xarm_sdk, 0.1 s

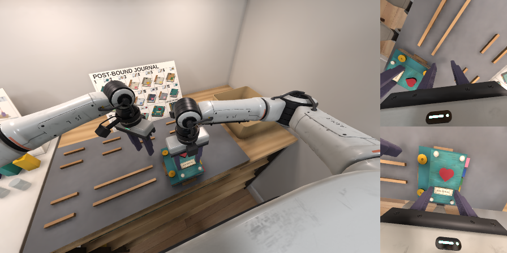R 373 -105 62, 0 0 -100, 5 -100 0, 70. L 480 45 83, -1 0 -100, 68 73 0, 48. Base. Camera 145 -28 527, 64 -24 -73, -35 -94 0
right.set_servo_cartesian([373.0, -105.1, 62.2, 180.0, -0.1, 2.6])
right.set_gripper_position(466)
left.set_servo_cartesian([479.5, 44.7, 82.9, -179.8, -0.3, 137.2])
left.set_gripper_position(316)
base.move(0.0, 0.0, 0.0)

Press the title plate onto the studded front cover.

right.set_servo_cartesian([372.1, -114.2, 82.7, 180.0, -0.2, 9.7])
left.set_servo_cartesian([479.5, 44.7, 83.0, -179.9, -0.2, 137.2])
base.move(-0.1, 0.0, 0.0)
